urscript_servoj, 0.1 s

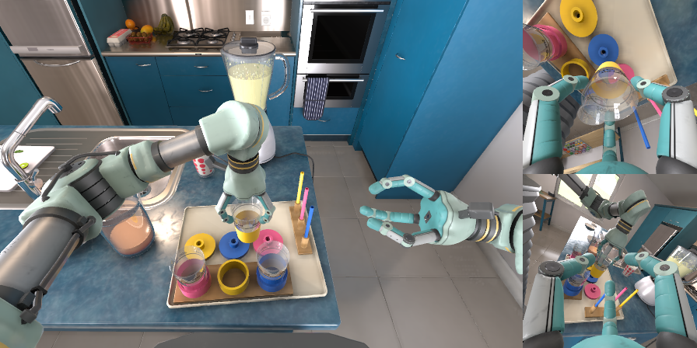R joints 4 48 5 118 151 -74 50, 393 -202 293, 21 98 0, 98 -21 0, 50, tips 0 -33 147, 29 16 146, -29 17 147. L joints 74 16 -70 99 126 -136 -52, 481 33 174, 2 0 -100, 100 -1 2, 68, tips 0 42 146, 37 -21 146, -36 -21 146. Torso joints 503. Base. Head 0 43. Camera 109 -2 644, 73 0 -68, 0 -100 0
servoj([0.0764, 0.8442, 0.0940, 2.0510, 2.6315, -1.2894, 0.8686]) # right
rq_move(165) # right
set_thumb([0.000, -0.033, 0.147]) # right
set_index([0.029, 0.016, 0.146]) # right
set_middle([-0.029, 0.017, 0.147]) # right
servoj([1.2876, 0.2800, -1.2218, 1.7236, 2.2008, -2.3713, -0.9106]) # left
rq_move(133) # left
set_thumb([0.000, 0.042, 0.146]) # left
set_index([0.037, -0.021, 0.146]) # left
set_middle([-0.036, -0.021, 0.146]) # left
set_torso([0.503])
set_base([0.000, 0.000, 0.0000])
set_head([0.0008, 0.7501])

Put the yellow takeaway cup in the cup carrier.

servoj([0.0765, 0.8443, 0.0943, 2.0487, 2.6329, -1.2908, 0.8680]) # right
set_thumb([0.000, -0.034, 0.146]) # right
set_index([0.029, 0.017, 0.147]) # right
set_middle([-0.029, 0.017, 0.146]) # right
servoj([1.3016, 0.4063, -1.3010, 2.0530, 2.2601, -2.3052, -0.7167]) # left
rq_move(159) # left
set_thumb([0.000, 0.034, 0.145]) # left
set_index([0.026, -0.015, 0.144]) # left
set_middle([-0.026, -0.016, 0.144]) # left
set_base([0.000, 0.000, -0.0001])
